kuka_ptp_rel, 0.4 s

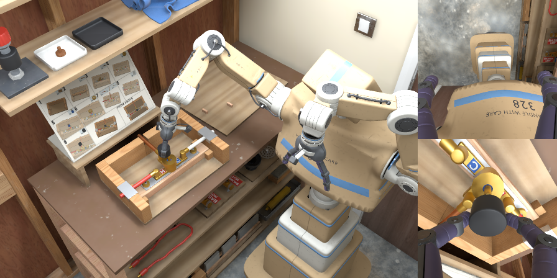R joints -22 135 14 104 -61 22 87, 383 -506 174, 14 -16 -98, 75 66 0, 39, tips 0 -28 145, 0 28 146. L joints 170 -11 -124 76 -67 86 -100, 280 44 396, 0 0 -100, 0 -100 0, 126, tips 0 75 146, 0 -74 147. Torso joints 488. Base. Camera 1032 440 1446, -46 -49 -74, -70 72 -4

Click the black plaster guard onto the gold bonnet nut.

R: PTP_REL {A1 0.94, A2 -1.07, A3 0.21, A4 3.98, A5 0.05, A6 -2.44, A7 2.38}
R: GRIP(24.6)
L: PTP_REL {A1 -0.05, A2 -0.06, A3 -0.09, A4 -0.08, A5 0.06, A6 0.03, A7 -0.02}
